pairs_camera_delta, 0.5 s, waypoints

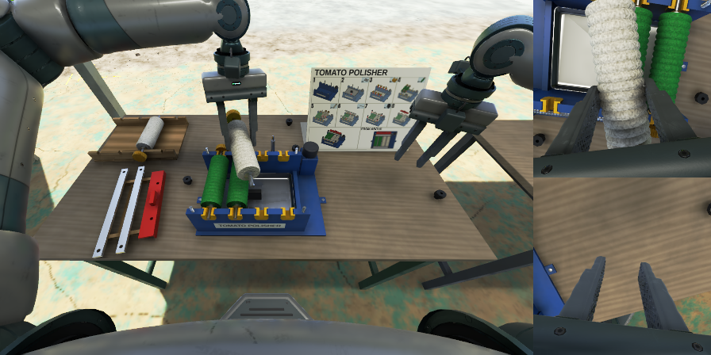R 378 -51 519, 0 61 79, 89 37 -28, 42. L -68 -92 513, -1 74 67, -96 18 -21, 55. Base. Head 0 52. Camera 567, 0 -61 -79

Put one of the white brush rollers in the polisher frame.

R: position x=+0 y=+0 z=+0 | L: position x=+56 y=+68 z=+49 rotation rx=-2.2 ry=+12.4 rz=+10.3 grip=-10 | base forward=+0 left=+0 turn_left=+0.0 | head pan=+0.1 tilt=+0.0
